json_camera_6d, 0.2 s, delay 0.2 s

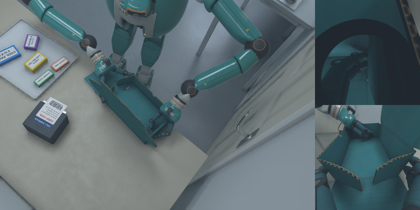R -158 -64 1200, 56 82 10, -73 54 -42, 126, tips 0 -90 136, 12 90 137, -12 85 140. L -16 115 1155, -61 77 20, 72 64 -26, 4, tips 0 16 144, 12 -5 143, -12 -4 146. Base. Camera 1963, 17 -42 -89
{"right": {"position": [-0.158, -0.064, 1.200], "rotation": [0.400, -0.166, -0.901, -0.727, 0.542, -0.423], "gripper": 0.126, "thumb": [0.000, -0.090, 0.136], "index": [0.012, 0.090, 0.137], "middle": [-0.012, 0.085, 0.140]}, "left": {"position": [-0.016, 0.115, 1.155], "rotation": [0.328, 0.016, 0.945, 0.720, 0.643, -0.260], "gripper": 0.004, "thumb": [0.000, 0.016, 0.144], "index": [0.012, -0.005, 0.143], "middle": [-0.012, -0.004, 0.146]}, "base": [0.000, 0.000, 0.000]}

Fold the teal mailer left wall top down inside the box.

{"right": {"position": [-0.157, -0.061, 1.199], "rotation": [0.400, -0.164, -0.901, -0.726, 0.543, -0.421], "gripper": 0.126, "thumb": [0.000, -0.089, 0.136], "index": [0.012, 0.088, 0.137], "middle": [-0.012, 0.083, 0.141]}, "left": {"position": [-0.020, 0.121, 1.161], "rotation": [0.306, -0.003, 0.952, 0.713, 0.664, -0.227], "gripper": 0.000, "thumb": [0.000, -0.003, 0.135], "index": [0.012, 0.002, 0.140], "middle": [-0.012, 0.013, 0.136]}, "base": [0.000, 0.000, 0.000]}
